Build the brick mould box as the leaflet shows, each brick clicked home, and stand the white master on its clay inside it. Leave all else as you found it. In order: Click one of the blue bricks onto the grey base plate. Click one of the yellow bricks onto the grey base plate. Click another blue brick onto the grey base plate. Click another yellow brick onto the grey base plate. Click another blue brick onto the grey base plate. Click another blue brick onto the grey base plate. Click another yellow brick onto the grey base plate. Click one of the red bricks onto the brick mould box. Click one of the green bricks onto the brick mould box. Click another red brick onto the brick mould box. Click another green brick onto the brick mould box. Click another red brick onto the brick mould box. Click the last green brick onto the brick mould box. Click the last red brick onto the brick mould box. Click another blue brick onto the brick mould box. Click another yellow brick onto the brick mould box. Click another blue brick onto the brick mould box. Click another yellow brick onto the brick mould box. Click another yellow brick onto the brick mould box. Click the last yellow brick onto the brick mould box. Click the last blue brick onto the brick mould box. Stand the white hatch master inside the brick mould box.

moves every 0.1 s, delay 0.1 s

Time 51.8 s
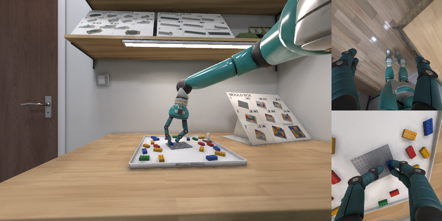C500 R505525376484599496401484501017t500484646i512519649m488518649e577450340 L403483267500600499570501572126t500575645i512426647m488426647e386434195 E454500

R487494504504500487500i500496498m500497498
Rm500496497
Ri500498499
Ri500499499
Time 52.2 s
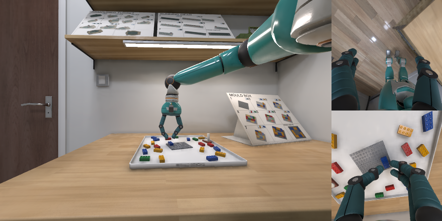C500 R503524377495600500400495501014t500484646i512515647m488515647e570449342 L403484267500600499569500572126t500575645i512426647m488426647e387434195 E454500

hold
R499500500500500499500
R504504498500500504500
R512511495500500514500
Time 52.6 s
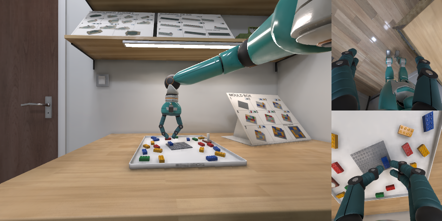C500 R503524377493600500400493501013t500484646i512514647m488514646e571449342 L403484267500600499569500572126t500575645i512426647m488426647e386434195 E454500

R513512494501500516500
R507507497503500509500
R501509499505500502500
R499517499509500500500
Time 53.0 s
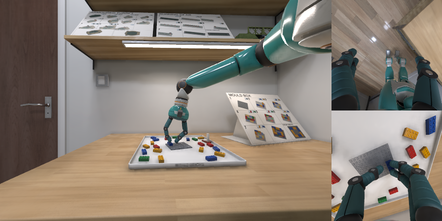C500 R505529375479598504402479500013t500484646i512515647m488514646e580451337 L403484267500600500569500572126t500575645i512426647m488426647e386434195 E454500

R500518499
R503518499498500499500
R504518501489500497500m500502503
R505518502480500496500i500501502
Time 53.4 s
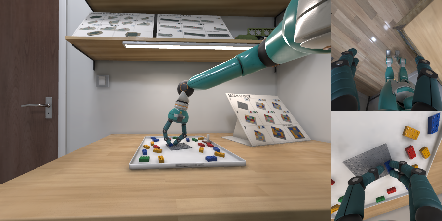C499 R504530376476597506403476499011t500485645i512513645m488513644e580451338 L403484267500600500570500572126t500575645i512426647m488426647e386434196 E454500

R505509502483500497500m500503504
R505493499495500497500i500502503m500504505
R499484499503500492500i500502502m500504505
R487483503506499485500i500500499m500501502
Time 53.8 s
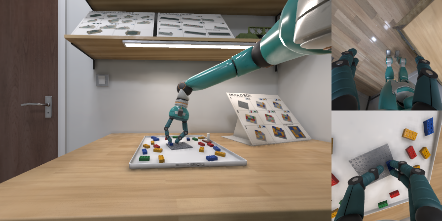C500 R506526376481598495402481502015t500484646i512515648m488516648e578451339 L403484267500600499570501572126t500575645i512426647m488426647e386434195 E454500

R484490504505499484500i500499499m500499499
R491497503503500491500m500498498
hold
hold
